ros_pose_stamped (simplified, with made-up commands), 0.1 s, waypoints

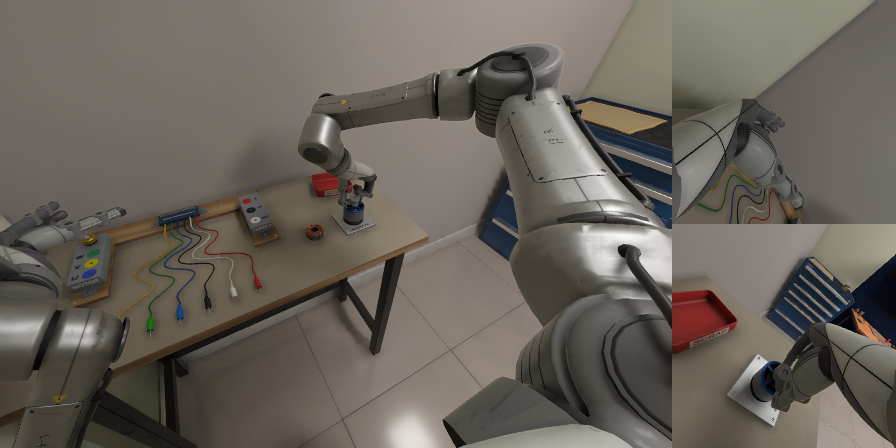R 632 -351 71, 0 0 -100, 9 -100 0, 10, tips 17 33 122, 18 70 123, 7 47 74, -11 44 66. L 616 172 238, 81 -58 -9, -57 -81 15, 104, tips 9 10 133, 25 -112 135, 7 -113 135, -11 -113 131. Base. Head -27 41. Camera 131 -38 509, 67 -34 -66, -45 -89 0
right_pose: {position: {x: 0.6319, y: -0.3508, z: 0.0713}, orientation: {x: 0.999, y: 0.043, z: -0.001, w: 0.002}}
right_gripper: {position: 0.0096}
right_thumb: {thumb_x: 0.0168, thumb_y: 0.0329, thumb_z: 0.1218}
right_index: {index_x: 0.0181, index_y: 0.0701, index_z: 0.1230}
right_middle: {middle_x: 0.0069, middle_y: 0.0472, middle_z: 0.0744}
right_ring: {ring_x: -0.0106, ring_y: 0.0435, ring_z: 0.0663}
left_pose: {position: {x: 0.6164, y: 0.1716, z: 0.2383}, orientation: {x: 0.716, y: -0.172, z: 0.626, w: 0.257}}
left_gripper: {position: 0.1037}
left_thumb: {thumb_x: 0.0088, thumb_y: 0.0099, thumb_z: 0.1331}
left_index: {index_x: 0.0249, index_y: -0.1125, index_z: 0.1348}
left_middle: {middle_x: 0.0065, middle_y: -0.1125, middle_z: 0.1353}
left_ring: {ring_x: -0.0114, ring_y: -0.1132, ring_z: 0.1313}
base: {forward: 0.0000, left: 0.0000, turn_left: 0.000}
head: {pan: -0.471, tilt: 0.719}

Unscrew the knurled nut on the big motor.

right_pose: {position: {x: 0.6320, y: -0.3513, z: 0.0720}, orientation: {x: 0.930, y: 0.368, z: 0.001, w: -0.001}}
right_gripper: {position: 0.0000}
right_thumb: {thumb_x: 0.0178, thumb_y: 0.0455, thumb_z: 0.1178}
right_index: {index_x: 0.0204, index_y: 0.0567, index_z: 0.1181}
right_middle: {middle_x: 0.0069, middle_y: 0.0472, middle_z: 0.0706}
right_ring: {ring_x: -0.0106, ring_y: 0.0445, ring_z: 0.0624}
left_pose: {position: {x: 0.6158, y: 0.1706, z: 0.2387}, orientation: {x: 0.716, y: -0.172, z: 0.626, w: 0.257}}
base: {forward: -0.0001, left: 0.0000, turn_left: 0.000}
head: {pan: -0.460, tilt: 0.714}
